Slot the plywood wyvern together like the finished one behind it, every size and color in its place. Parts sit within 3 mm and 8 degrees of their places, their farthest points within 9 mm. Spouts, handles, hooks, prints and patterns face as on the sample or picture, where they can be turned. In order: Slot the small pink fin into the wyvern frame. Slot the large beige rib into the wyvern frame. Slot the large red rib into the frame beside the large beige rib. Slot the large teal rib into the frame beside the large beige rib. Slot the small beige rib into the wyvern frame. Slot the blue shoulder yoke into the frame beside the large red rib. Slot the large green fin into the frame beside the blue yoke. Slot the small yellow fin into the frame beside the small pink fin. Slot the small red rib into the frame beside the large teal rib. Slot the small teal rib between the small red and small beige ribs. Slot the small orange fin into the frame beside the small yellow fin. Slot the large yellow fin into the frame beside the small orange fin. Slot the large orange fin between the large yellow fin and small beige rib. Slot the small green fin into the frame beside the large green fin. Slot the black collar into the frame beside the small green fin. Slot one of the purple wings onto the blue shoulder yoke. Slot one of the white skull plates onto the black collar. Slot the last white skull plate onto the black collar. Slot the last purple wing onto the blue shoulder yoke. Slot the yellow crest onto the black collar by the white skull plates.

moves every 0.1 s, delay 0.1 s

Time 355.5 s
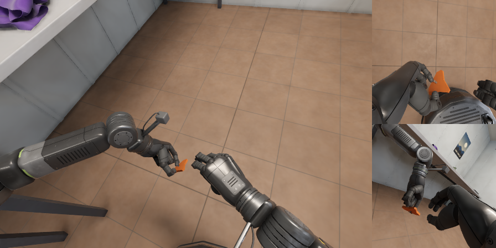C559 R492616283454577545455436562013t515533624i524561625m507560625r490540566l478539560e589615203 L477632287545558432493427432013t516473607i517434607m506455564r490458557l478459552e385576264 E515530

R490497500 L506493503499501498500
hold
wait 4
R501499500
L499499499
hold
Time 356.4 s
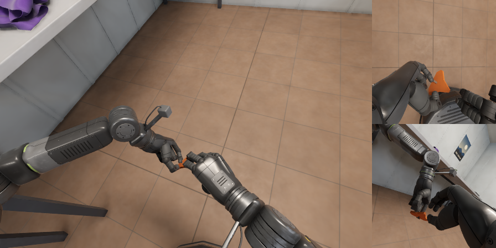C559 R490615283454576546455435561013t515533624i524561625m507560625r490540566l478539560e586616204 L479631288545557431491426433013t516473607i517434607m506455564r490458557l478459552e385576265 E515530

R501499499
L501499499
hold
R499501500t500498500i500502500m500502500
R493506500503499498500
R489511502505499497500t500499500
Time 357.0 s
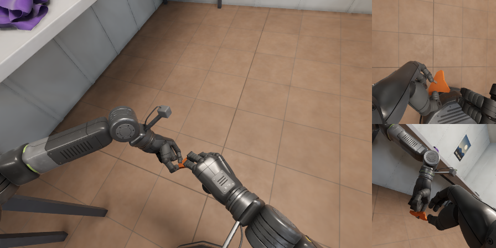C559 R489616283454576546454435561014t515532624i524561625m507561625r490540566l478539560e585617204 L479631288545557431491426433013t516473607i517434607m506455564r490458557l478459552e385576265 E515530

R489513504505499498500
R491513506
R493511506
R495509506501500500500
R495508506
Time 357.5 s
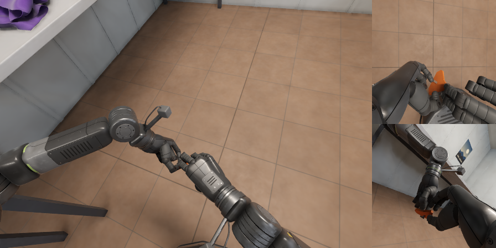C559 R484623286455574550452433557016t515531624i524563625m507562625r490540566l478539560e580619204 L479631288545557431491426433013t516473607i517434607m506455564r490458557l478459552e385576265 E515530

R496505504
R498502502 Lt502496498
hold
hold
R501499499t500502500m500498500
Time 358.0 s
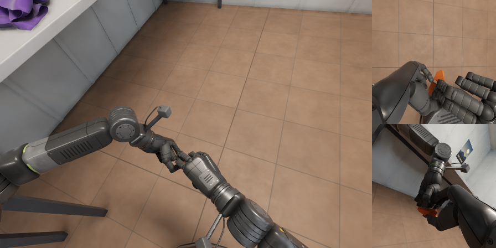C559 R483625288455574550452433556016t515531624i524563625m507562625r490540566l478539560e579619204 L479631288545557431491426433014t517473606i517434607m506455564r490458557l478459552e385576265 E515530

Rt500505500i500496500m500495500
Rm500495500
Rt500505500m500495500
Rt500504500i500495500m500495500
Rt500504500i500495500m500495500
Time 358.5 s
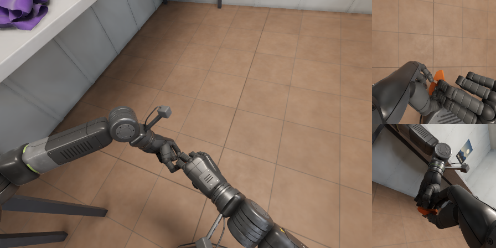C559 R483625288455574550452433556007t515537624i524560625m507557626r490540566l478539560e579619204 L479631288545557431491426433014t517473606i517434607m506455564r490458557l478459552e385576265 E515530

Rt500499500i500495500m500499500
Ri500494499
Ri499493499
Rt501509498i499497499m499495498r500500499
Rt502518494i498494497m499491496r500500497l501500498
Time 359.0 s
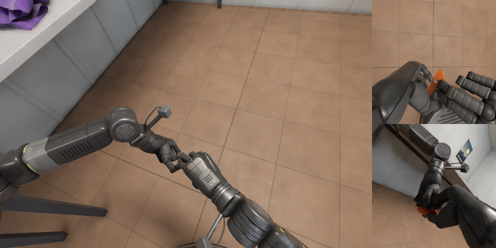C559 R483625288455574550452433557005t515535625i524554626m507555626r490540566l478539560e579619204 L479631288545557431491426433014t517473607i517434608m506455564r490458557l478459552e385576265 E515530

Rt502525490i498491495m499488494
Rr500500497l501501497
Rt502522491i498490496r500500497
Rr500500497l501500497
Rr500500497l500500498
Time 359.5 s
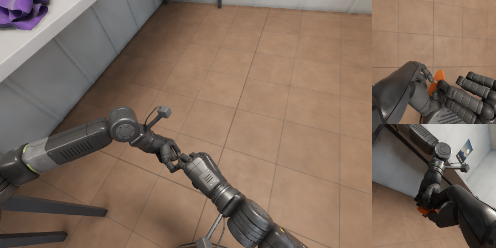C559 R483625288456574550452433557001t515539624i524555625m507554625r490540562l479540557e579619204 L479631288545557431491426433014t517473606i517434608m506455564r490458557l478459552e385576265 E515530

hold
Rr500500497l500500498
hold
Rr500501497l500501498
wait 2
Rm498488494r499501499l500501499 Lt500498499i501502499
Lt500499500i500501500
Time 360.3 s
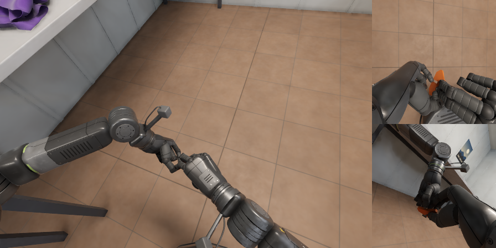C559 R483625288455574550452433557001t515539624i524555625m507554625r491541557l479540552e579619204 L479631288545557431491426433014t517473606i517434608m506455564r490458557l478459552e385576265 E515530

Lt500501500i500499500
Rr500502499l500501499 Lt500502500i499498500
Lt500503500i500497500
Lt500503500i500497500
Lt500505501i500496500m500501503r500500502l500500502
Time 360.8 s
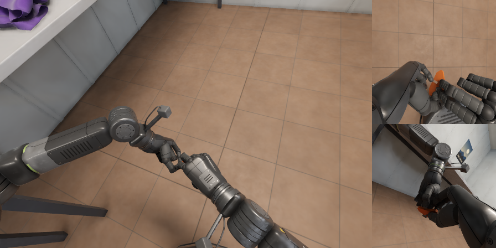C559 R483625288455574550452433557001t515539624i524555625m505554625r490543556l478542551e579619204 L479631288545557431491426433017t516475607i517431608m506455564r490458557l478459552e385576265 E515530

Lt500505500i499497500m500501505r500501504
Lt500503500m500501507l501502504
Lt500500499m500500506r501503504l500501503
Lm500500505r501502504l500500503
Ll500500502
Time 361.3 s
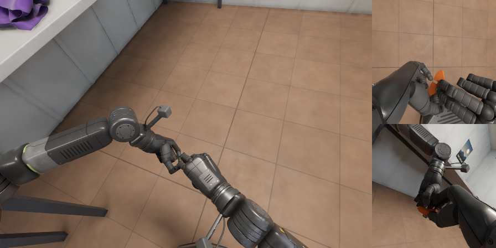C559 R483625288455574550452433557001t515539624i524555625m505554625r490543556l478542551e579619204 L479631288545557431491426433023t517480607i517428608m506457572r490460562l478460556e385576265 E515530

L499498500r500499503l501501503
L495496502
L488493505
L479490508
L474487511502502501500
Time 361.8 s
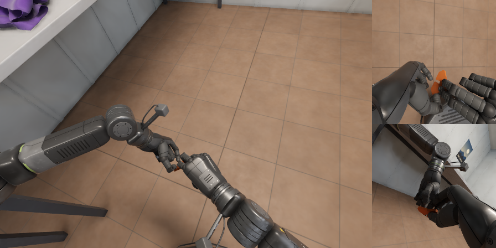C559 R483625288455574550452433557001t515539624i524555625m505554625r490543556l478542551e579619204 L475629289545557431491426433022t517479606i517428608m506457574r490460566l479461559e383573263 E515530

L476484511508505502500e488482495
R503498500499501500500 L479482511513508503500
R510496502497502499500 L481480511515510504500
R520493506494504497500e514493512 L482479512515510504500
R496499498502499501500e497501499 L501498500500500500500
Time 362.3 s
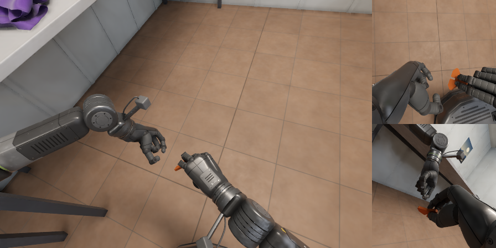C559 R486624288457576549452435559001t515539624i524555625m505554625r490543556l478542551e582618206 L466624294539565435488434426022t517479606i517428608m506457574r490460566l479461559e379567261 E515530

hold
L500499500
R501499500t501521491
hold
L501498499
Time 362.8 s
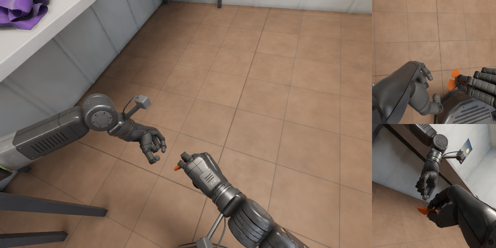C559 R484625288456574550452433557001t515539624i524555625m505554625r490543556l478542551e579619204 L466623294539565435488434426022t517479606i517428608m506457574r490460566l479461559e379567261 E515530

Le502508498
Le503512497
L500501499
hold
hold
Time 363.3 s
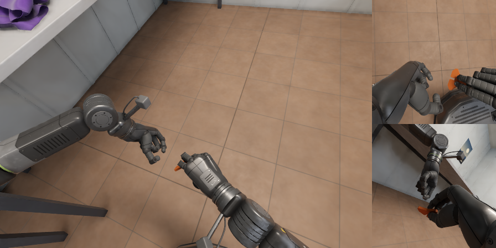C559 R484625288455574550452433557000t515539624i524554625m505554625r490543556l478542551e579619204 L466624294539565435488434426022t517479606i517428608m506457574r490460566l479461559e379570260 E515530

hold
hold
B498498500
B490492500
B479482500
B468473500
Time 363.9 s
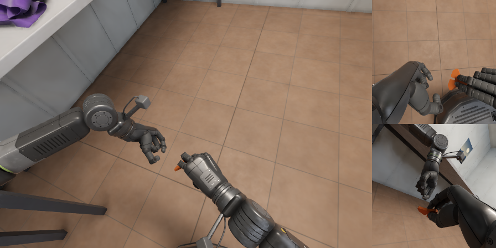C559 R484625287456575550452433557000t515539624i524554625m505554625r490543556l478542551e580619202 L466624293539565435488433427022t517479606i517428608m506457574r490460566l479461559e380570259 E515530

B461467499
B457464499
B458464499
B461467500
Rt501521491i497490496m500487493 B469474500
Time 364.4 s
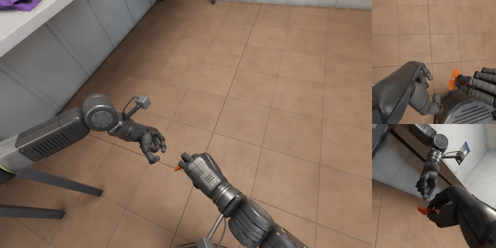C559 R483625288455574550453433557000t515539624i524554625m505554625r490543556l478542551e579619204 L466623294539565435488434426022t517479606i517428608m506457574r490460566l479461559e379570261 E515530

B478482500
B490491500
hold
Rm499488493
hold
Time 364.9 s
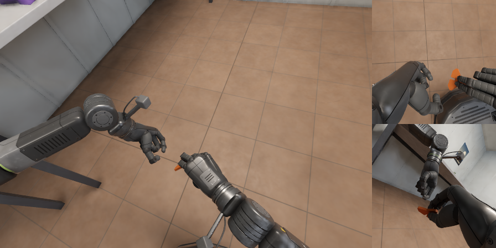C559 R484625288455574550452433557000t515538624i523554625m507554625r490543556l478542551e579619204 L466624294539565435488433427022t517479606i517428608m506457574r490460566l479461559e379570260 E515530

R500497498
Ri498492497m496490495
hold
hold
R500498499m499488493 L500498499
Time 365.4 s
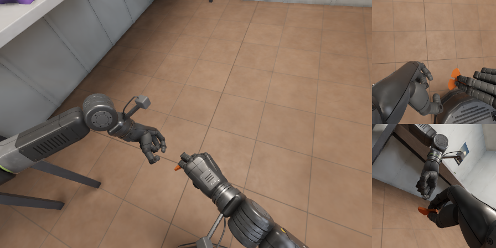C559 R484625288455574550452433557001t514539624i523555625m505554625r490543556l478542551e579619204 L466624294539565435488434426022t517479606i517428608m506457574r490460566l479461559e379570260 E515530

R500494500e499496499 L501494500e501499499
R501489500501500500500e497490497 L501488500501500500500e503495497
R501484500e497483496 L501484500e504490495
R500481499e496477495 L500481499501500500500e505486494
R500478499e496471495 L500478500e506481493
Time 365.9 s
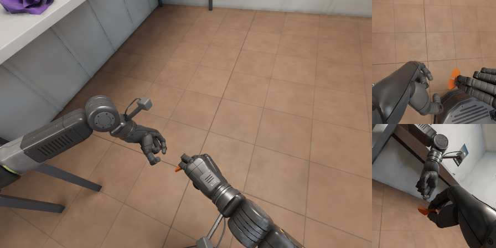C557 R485627293456574551453433557001t514539624i523555625m506554625r490543556l478542551e578621206 L467626299539566435487434426022t517479606i517428608m506457574r490460566l479461559e381574264 E515530

R501475499501500500500e497468495 L500474500e506478493
R501472499e497468496 L501472499e506478494
R501473500e497469498 L501473499e506478494
R500474500e498469498 L501474500501500500500e506477494
R500477499e498470497 L500477499e505478493
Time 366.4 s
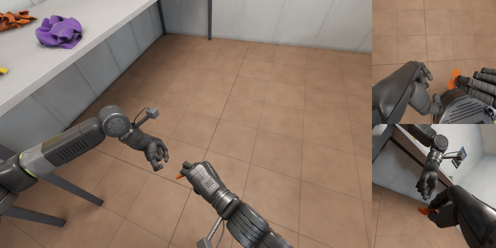C551 R488633305457573552453432557001t514539624i523555625m506554625r490543556l478542551e579625215 L471632312538566435486435425022t517479606i517428608m506457574r490460566l479461559e387582274 E515530

R500480499e497471497 L500480499e506479494
R501480499e498471497 L500479500e506479494
R501477499e498470497 L501477499e506478495
R500478499e497471497 L500478499e506478494
R500478499e497471498 L500478499e506478495
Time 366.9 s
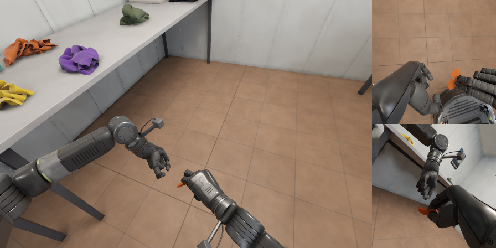C546 R491640316457573553454432557001t514539624i523555625m506554625r490543556l478542551e580627223 L474639322537566435486435425022t517479606i517428608m506457574r490460566l479461559e393588282 E515530

R500479499e498472498 L500479499e506478495
R500477499e498472499 L501477499e506478495
R500478499e498473498 L501479499e506479495
R501479499e498473498 L501479500500500500500e506479495
R501479499e498473499 L501479499e506480495
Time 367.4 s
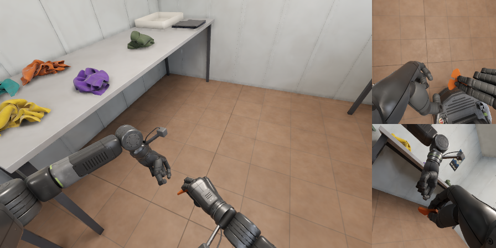C541 R494645325457573553454432557001t514539624i523555625m506554625r490543556l478542551e582628231 L477644332537566435485435426022t517479606i517428608m506457574r490460566l479461559e398593290 E515530

R501478499e498473499 L500478499e505479495
R500478499e498473499 L500477499e505478495
R500479499e497474499 L500479499e506479496
R500479499e497474499 L500479499e506480496
R501479499499500500500e498474499 L501478499e506480496
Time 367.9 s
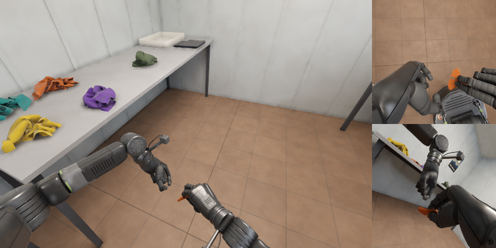C537 R496648333457573553454432557001t514539624i523555625m506554625r490543556l478542551e583629238 L479647340537566434485435426022t517479606i517428608m506456574r490460566l479461559e403596296 E515530

R501478499e498474499 L501478499e505479496
R501479499e498474499 L500479499e505479496
R500479499e498474499 L500479499499500500500e506480496
R500478499e498474499 L501478499e506480497
R501478499e498475499 L501479499e505480497
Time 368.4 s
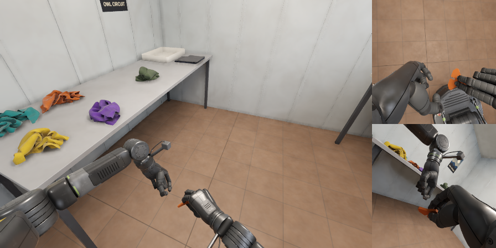C534 R498651340457574552454433558001t514539624i523555625m506554625r490543556l478542551e583629244 L481650347537565434485434426022t517479606i517428608m506457574r490460566l479461559e408599300 E515530

R501480499e499476499 L501479498e504481496
R501479499e498476499 L500479499e504481496
R500479499e498476499 L500479499500500501500e505481496
R500482498499500500500e498477499 L501482498e506483496
R500486498e497479499 L501486499e506485496
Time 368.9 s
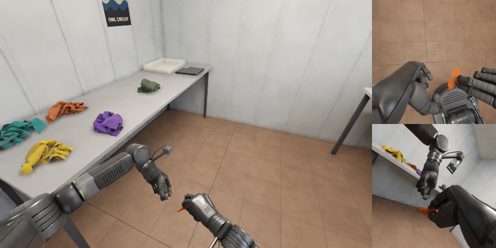C532 R500654345458574552454433559001t514539624i523555625m506554625r490543556l478542551e584629248 L482652352536565434485434427022t517479606i517428608m506457574r490460566l479461559e412602304 E515530

R501490499e498486499 L501490499e504491497
R501494499e499493499 L501494499e503497498
Rt503521492m499487493 Le501501498
hold
hold
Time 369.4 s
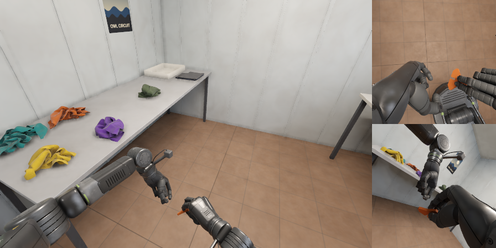C532 R500656346458575552454433559001t514538624i523555625m505553625r490543556l478542551e583629249 L483655353536565434485434427022t517479606i517428608m506457574r490460566l479461559e414604304 E515530

hold
R508494498 L498490499502502500500
R517490498499499499500 L496481500505505500500
R530483497497499497500 L492469500509508501500
R541478496495499496500 L490460500512511501500
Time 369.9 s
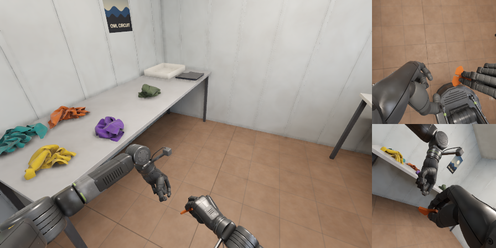C532 R507652346459576550453435560001t514538624i523555625m505553625r490543556l478542551e591625250 L481648353532570436480439423022t517479606i517428608m506456574r490460566l479461559e411601304 E515530

R547474493495498495500 L487455499513512501500
R548473491495498495500 L486455497513512501500
R547474489495498495500 L484456495514512501500
R546474488494498495500 L483457493514513501500
R547473486494498495500 L482456491513513500500
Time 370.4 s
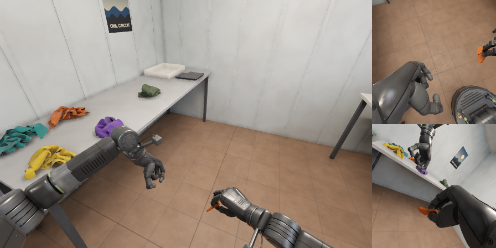C532 R532640341465584541445446564001t514538624i523555625m505553625r490543556l478542551e617601251 L472626352517585451463459416022t517479606i517428608m506456574r490460566l479461559e400592302 E515530

R546473484495498495500 L482458489513512500500
R544474482495498495500 L481460487513512501500
R542475480494498495500 L481462486512512501500
R538477480495498496500e519440485 L481465486511511501500
R535479481496498496500e513461479 L481469485511510501500
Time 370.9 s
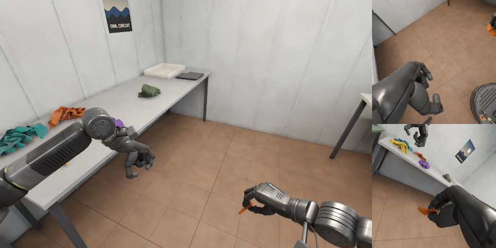C532 R555627332472590532440457567001t514538624i523555625m505553625r490543556l478542551e632569245 L461606347507595469446477419022t517479606i517428608m506456574r490460566l479461559e388582295 E515530

R533480479495498496500t501521491e512481469 L481471483511510501500
R534478475495498496500 L479470480512511500500
R536477471495498495500 L477469477512512500500
R537476469495498495500 L475469475513513501500
R535476468494498495500 L477473476512512501500
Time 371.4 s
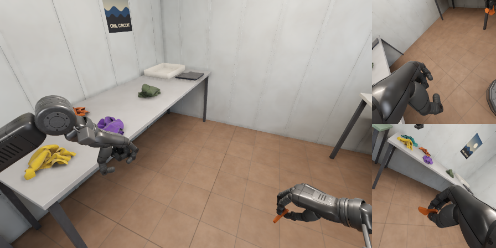C532 R574616319479595524435468568001t514538624i523555625m505553625r490543556l478542551e637562225 L449591337501600491430494429022t517479606i517428608m506456574r490460566l479461559e374568280 E515530

R535477467494498495500 L482480481509508501500
R534478465494498495500 L489487488505505500500
R533480464494498495500
R532480463494498495500
R531480462494498495500 L500500502500500500500
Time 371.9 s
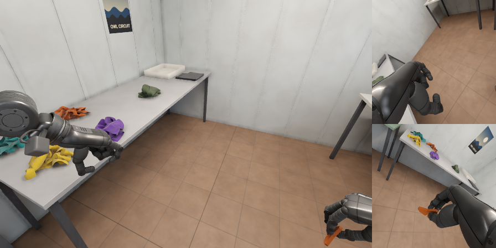C532 R592605299487598514430480568001t514538624i523555625m505553625r490543556l478542551e637559204 L444585332500600500424500435022t517479606i517428608m506456574r490460566l479461559e369553267 E515530

R529480461494498495500
R527481460494499495500
R524484463494499495500
R517489473495499496500
R510493485
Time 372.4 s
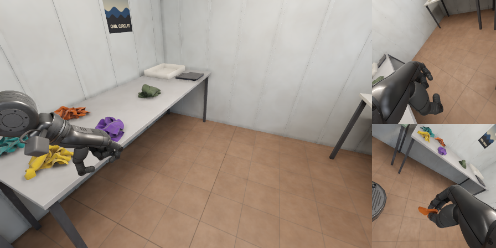C532 R605596280494600506427492568001t514538624i523555625m505553625r490543556l478542551e632559188 L444585333500600500424500435022t517479606i517428608m506456574r490460566l479461559e369553267 E515530

R505497495
R502499500
hold
L500500501
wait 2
R500500502
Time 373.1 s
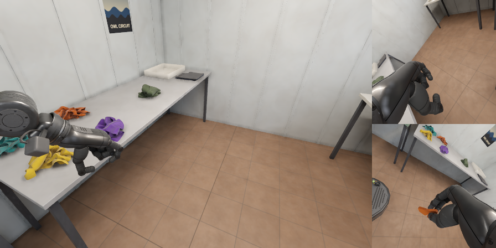C532 R606596278495600505427493568001t514538624i523555625m505553625r490543556l478542551e632559186 L444585333500600500424500435022t517479606i517428608m506456574r490460566l479461559e369553267 E515530

R500500503 L500500502
R500500503 L500500503
hold
hold
hold
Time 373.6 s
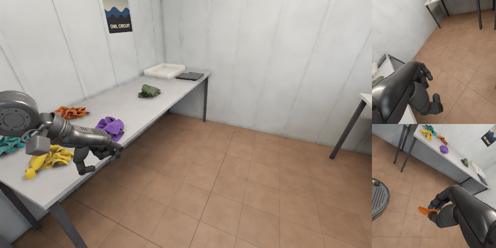C532 R606596278495600505427493568001t514538624i523555625m505553625r490543556l478542551e632559187 L444585333500600500424500435022t517479606i517428608m506456574r490460566l479461559e369554267 E515530

hold
B501501504
B502501510
B502502516
B503502522
Rt501520492 B504503527
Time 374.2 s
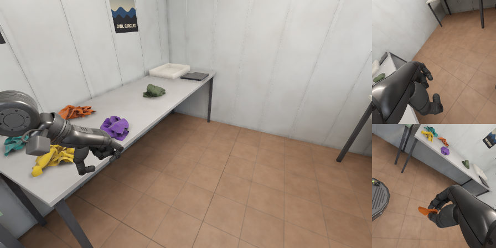C532 R606596279495600505427493568001t514538624i523555625m505553625r490543556l478542551e632559187 L444585333500600500424500435022t517479606i517428608m506456574r490460566l479461559e369554268 E515530

B504504533
B505505538
B506505544
B507505549
B507506553
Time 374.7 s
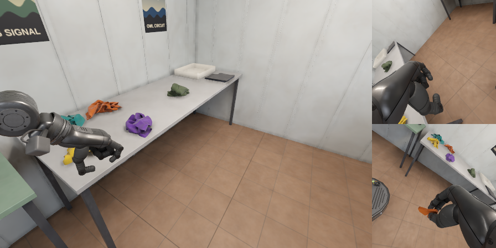C532 R606596279495600505427493568001t514538624i523555625m505553625r490543556l478542551e632559187 L444585333500600500424500435022t517479606i517428608m506456574r490460566l479461559e369554268 E515530

L500500501 B508507559
B508508563
B509508567
B509508569
B509508573
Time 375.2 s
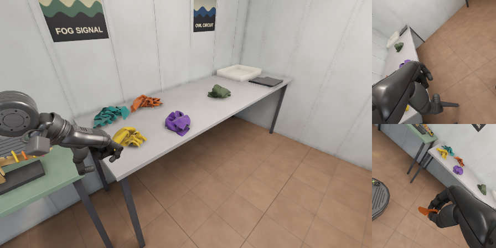C532 R606596278495600505427493568001t514538624i523555625m505553625r490543556l478542551e632559186 L444585333500600500424500435022t517479606i517428608m506456574r490460566l479461559e369553267 E515530

B510509576
B510509578
B511510581
B511510583
B511510583
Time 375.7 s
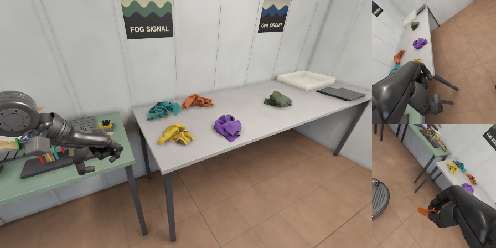C532 R606596278495600505427493568001t514538624i523555625m505553625r490543556l478542551e632559187 L444585333500600500424500435022t517479606i517428608m506456574r490460566l479461559e369553267 E515530

L500500501 B511510584
B511510584
B511510584
B511510583
B511510584
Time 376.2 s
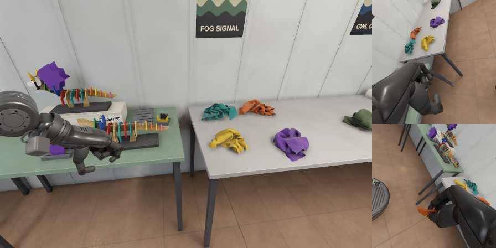C532 R606596278495600504427493568001t514538624i523555625m505553625r490543556l478542551e632559187 L444585333500600500424500435022t517479606i517428608m506456574r490460566l479461559e369553267 E515530

B510510582
B510510579
B510509577
B510509574
B510509573
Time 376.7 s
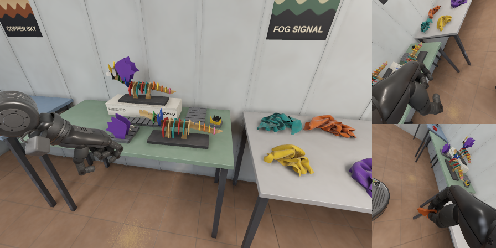C532 R606596278495600504427493568001t514538624i523555625m505553625r490543556l478542551e632559187 L444585333500600500424500435022t517479606i517428608m506456574r490460566l479461559e369553267 E515530

B509508569
B508507566
B508507560
B508507556
B507506551
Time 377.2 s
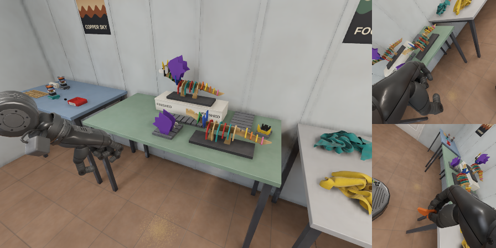C532 R606596278495600505427493568001t514538624i523555625m505553625r490543556l478542551e632559187 L444585333500600500424500435022t517479606i517428608m506456574r490460566l479461559e369553267 E515530

B506505546
B505505542
B505504536
B504503530
Rt500520492i499491496 B503503525
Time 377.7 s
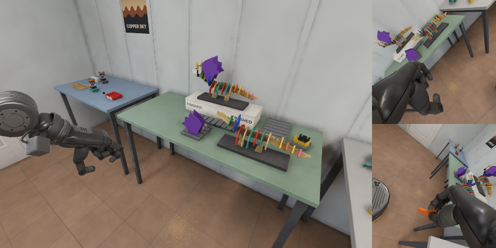C532 R606596278495600504427493568001t514538624i523555625m505553625r490543556l478542551e632559186 L444585333500600500424500435022t517479606i517428608m506456574r490460566l479461559e369553267 E515530

B503502519
B502501513
B501501507
B502501502
B506500500
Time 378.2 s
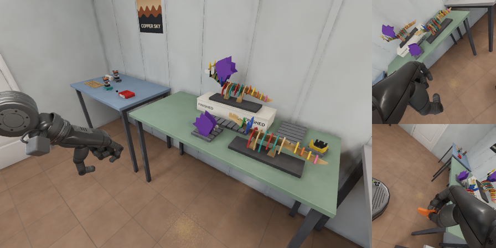C532 R606596279495600505427493568000t513538624i524554625m505553625r490543556l478542551e632559187 L444585333500600500424500435022t517479606i517428608m506456574r490460566l479461559e369554267 E515530

B513500501
B521501502
B529502503
B537502503
B543503504
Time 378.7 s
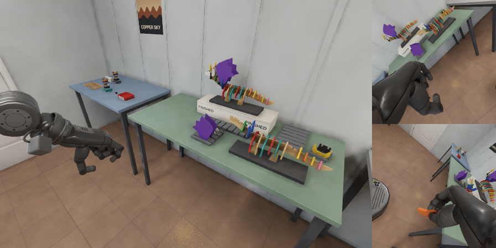C532 R606596279495600505427493568000t513538624i524554625m505553625r490543556l478542551e633559188 L444585334500600500424500435022t517479606i517428608m506456574r490460566l479461559e370555269 E515530

B548503504
B553503505
B558503505
B562504505
B565504505
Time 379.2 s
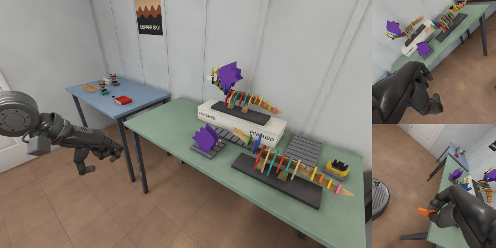C532 R606596279495600505427493568000t513538624i524554625m505553625r490543556l478542551e632559187 L444585333500600500424500435022t517479606i517428608m506456574r490460566l479461559e369554268 E515530

B567504506
B570504507
B570504506
B569504506
B568504506
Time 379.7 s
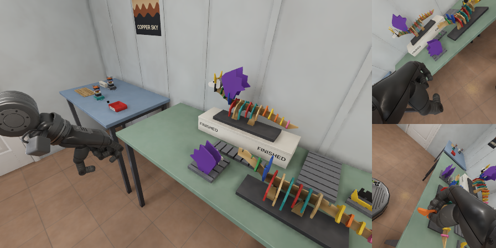C532 R606596278495600505427493568000t513538624i524554625m505553625r490543556l478542551e632559186 L444585333500600500424500435022t517479606i517428608m506456574r490460566l479461559e369554267 E515530

B566504506
B563504505
B560504505
Rt502521492 B556503505
B551503505
